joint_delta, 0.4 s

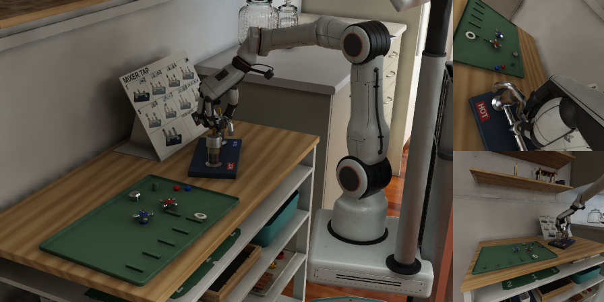R joints 38 0 106 16 70 -112, 521 -228 135, 7 -18 -98, 81 59 -5, 11, tips 21 48 176, 34 78 178, 8 84 178, -14 61 79, -31 59 72. Torso joints 296. Base. Camera 106 1601 857, 19 -90 -40, -98 -21 1

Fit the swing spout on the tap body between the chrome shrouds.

R499510526526465486489t503535486i495480491m499485494r499500500l501500501 B500500500
